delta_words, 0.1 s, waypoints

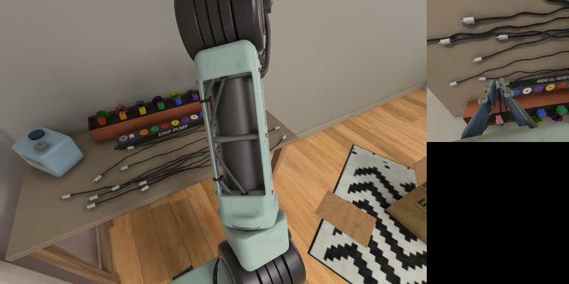R 53 478 639, -21 94 28, -82 -1 -58, 11. Base. Camera 1348, 0 71 70, 100 0 0

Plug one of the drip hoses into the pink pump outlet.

R left 21 down 2 away 22 tipaway 7 ccw 2 tipleft 5 close 11 B500500500
